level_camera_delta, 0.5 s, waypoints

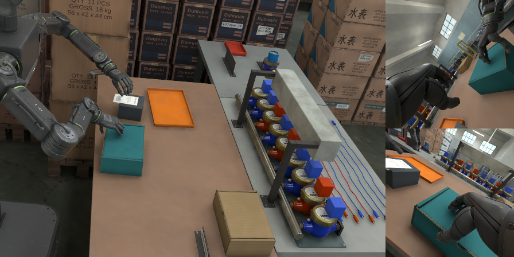R -154 1124 1578, 7 95 30, 96 -15 24, 57, tips 13 5 105, 18 74 105, 4 75 105, -10 75 102, -23 76 91. L -129 1050 1775, 50 79 -35, -52 60 61, 30, tips 12 -17 104, 18 -60 105, 3 -61 105, -10 -61 102, -23 -62 92. Base. Camera 2053, 10 55 83, 98 -18 0

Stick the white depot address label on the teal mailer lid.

R499503500500500501501t500500500i500500500m500500500r499502501l500501500 L394498591467441470501t500500500l500500500 B500500500
